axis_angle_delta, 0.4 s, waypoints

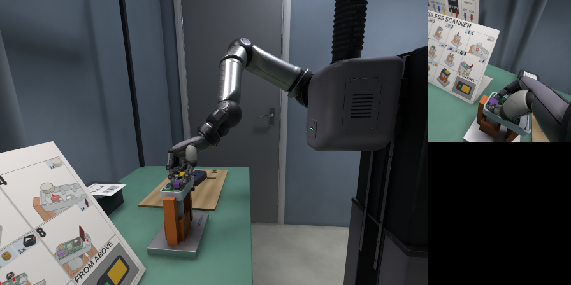R 445 178 155, 4 58 -82, 100 -3 3, 3, tips 13 28 104, 13 50 106, 6 37 55, -8 35 49. Base. Camera 293 585 329, 16 -96 -21, -99 -15 -4

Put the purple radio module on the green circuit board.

position: 0.0 -0.1 -0.7; rotation: 0.67 -0.19 0.71 0.7; gripper: 0.0; thumb: 0.0 0.5 -0.1; index: 0.0 -0.5 -0.1; middle: 0.0 0.0 0.0; ring: 0.0 0.1 -0.1
base: 0.0 0.0 0.0
